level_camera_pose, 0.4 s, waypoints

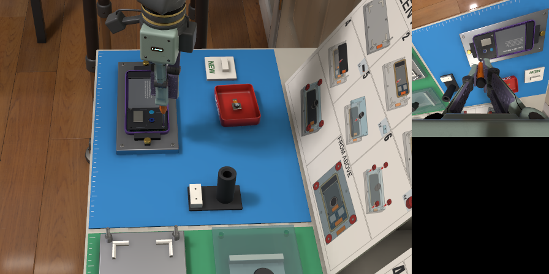R -33 748 808, 0 100 0, 17 0 98, 9. Camera 851, 3 72 69, 100 -5 0
R492687452500600500517500598009

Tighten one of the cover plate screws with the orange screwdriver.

R492687452500600500587500549000
